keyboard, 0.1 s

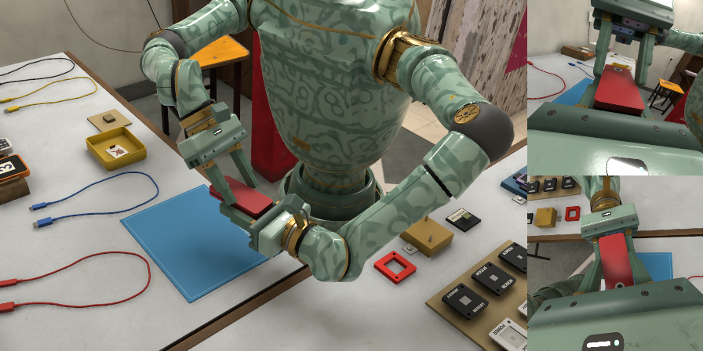R -23 575 725, 50 76 -40, -64 1 -77, 47. L -29 607 731, -77 0 63, 63 -2 77, 48. Base. Camera 717, 2 60 80, 100 -3 0

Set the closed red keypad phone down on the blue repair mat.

R> f5 x10 L> x10
